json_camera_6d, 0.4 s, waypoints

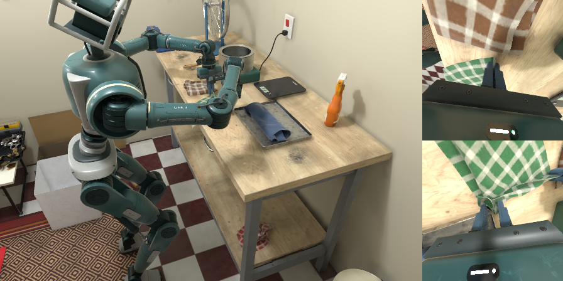R 77 -165 1390, -8 64 77, -33 -74 58, 24. L -1 -238 1522, 8 89 45, 94 -22 27, 2. Base. Camera 1647, -1 -79 -61
{"right": {"position": [0.077, -0.165, 1.390], "rotation": [-0.941, 0.209, -0.266, -0.330, -0.742, 0.583], "gripper": 0.024}, "left": {"position": [-0.001, -0.238, 1.522], "rotation": [-0.339, -0.396, 0.853, 0.938, -0.218, 0.271], "gripper": 0.002}, "base": [0.000, 0.000, 0.000]}

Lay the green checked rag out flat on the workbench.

{"right": {"position": [0.077, -0.156, 1.398], "rotation": [-0.944, 0.204, -0.258, -0.320, -0.745, 0.585], "gripper": 0.023}, "left": {"position": [-0.001, -0.238, 1.522], "rotation": [-0.339, -0.396, 0.853, 0.938, -0.218, 0.271], "gripper": 0.003}, "base": [0.000, 0.000, 0.000]}
